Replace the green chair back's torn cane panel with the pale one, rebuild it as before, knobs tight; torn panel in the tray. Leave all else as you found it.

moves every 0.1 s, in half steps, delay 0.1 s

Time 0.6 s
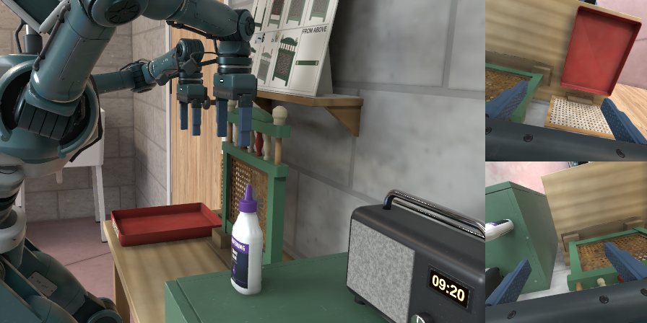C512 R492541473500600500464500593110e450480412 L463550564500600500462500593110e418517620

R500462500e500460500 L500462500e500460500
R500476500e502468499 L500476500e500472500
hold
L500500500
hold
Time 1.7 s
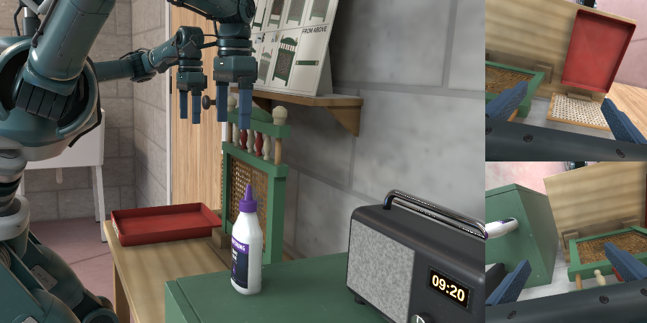C512 R492534473500600500464500593110e451471410 L463543563500600500462500593110e418508619

B487473500
B485470501
B484468501
B485469500
B486471500
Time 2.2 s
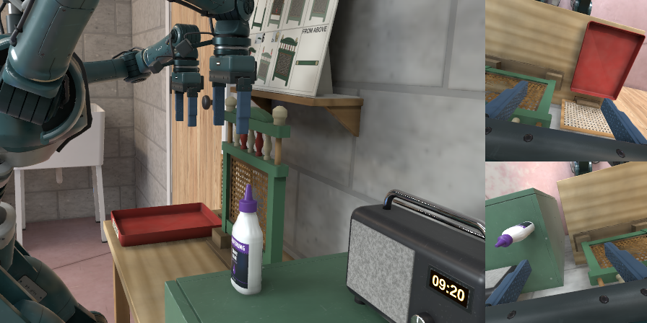C512 R491534456500600500463500593110e449471394 L461543546500600500462500593110e416508603

B488476500
B491482500
B495489500
hold
hold
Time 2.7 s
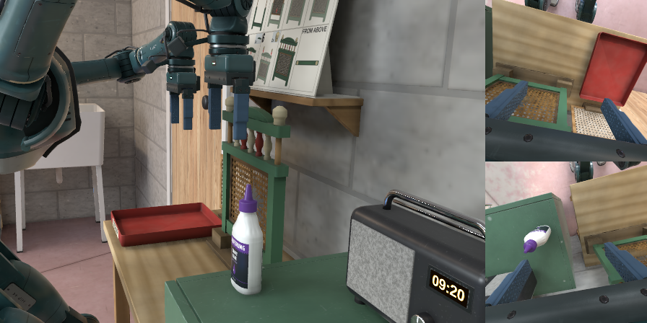C512 R490534443500600500463500593110e448471381 L460543533500600500462500593110e415508589

hold
hold
hold
R505500502505496491495 L510496506503502488494e488484508
R508498503510494484489 L519494513506504475486e479472512
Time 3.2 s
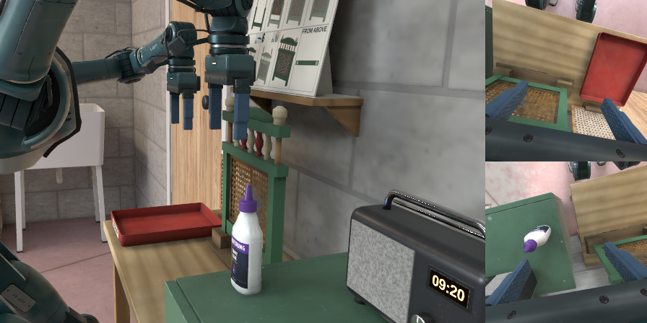C512 R490534443500600500463500593110e449471381 L461543533500600500462500593110e415508590

R510498502512492479500 L522490514509506469500e476478516
R512498503513490476494 L525490515510506466488e480490514
R513498505515490475500 L526490517510506464500e480496514
R512496506516490477494 L526490517508506465492
R511496504514492478500 L527488516508506465500
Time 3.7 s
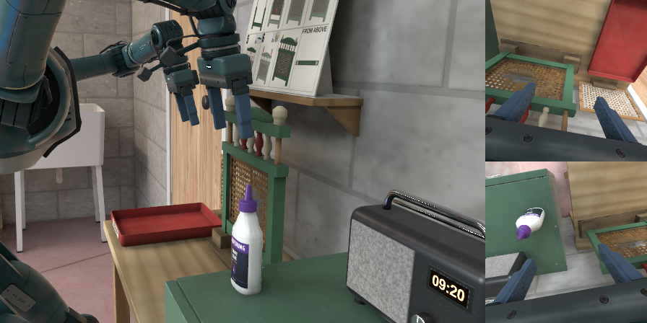C512 R493534444519597512456498590093e445477373 L467541537529595508467502594088e410504594

R512496503513492476494 L527488516510506466492
R512496503513490476500 L525486515510506466500
R511496504515490475494 L525486515508506465492
R512496506515490475500 L525486515508506465500
R511496504514490478494 L523486516510506466493
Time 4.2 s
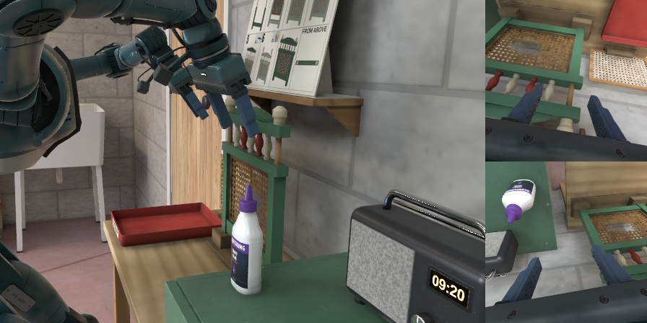C512 R496533445539588528447497585075e441489363 L474537542559580513474503596064e404505598

R511496504514492478500 L523484516510506466500
R511494504513492476494 L524484513508506465492
R512494506513490476500 L522484514508506465500
R509494505514490478497 L522484514509506467496
R506496504511494481500 L519486511507504472500
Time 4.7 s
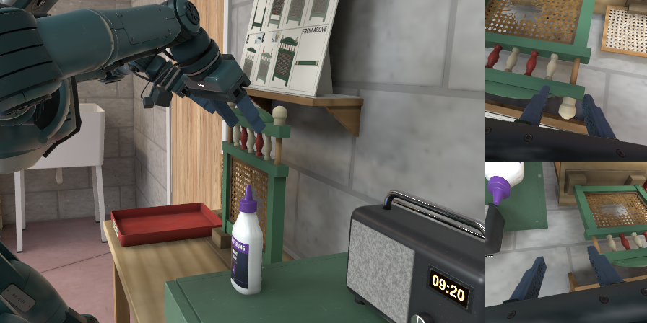C512 R499531446554573542439499579063e439508357 L480533546582555516480502598049e398510602

R505496502507496488500 L512490507506504480500
R503498501504498494500 L506494504503502488500
hold
hold
hold
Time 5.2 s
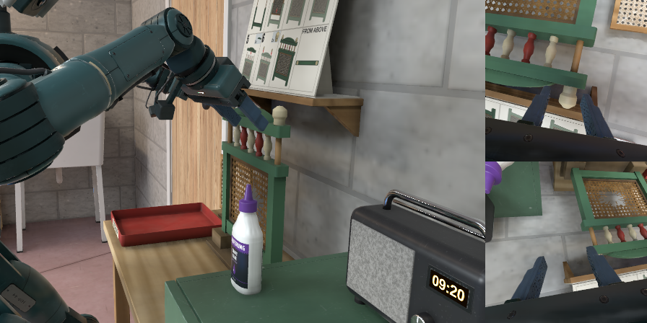C512 R501530447559564549436500577060e439522356 L483530548590541515483500599045e395513603

hold
hold
L501500502
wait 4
Re503510501
Re509526505
Re512534507
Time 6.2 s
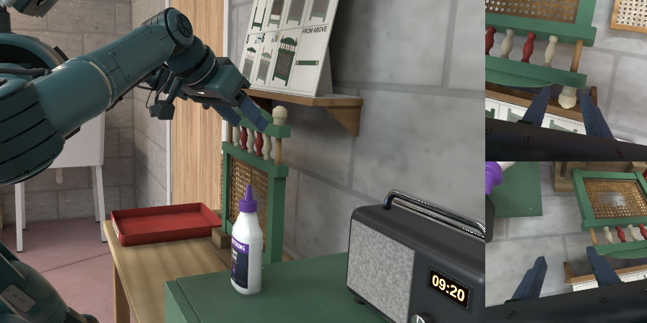C512 R501531447559565549436500577060e439522356 L483530548590541516483500599045e395513603

R502500499e514538511
Re520548519
R500500500e526560525
Re529562533
Re525562534
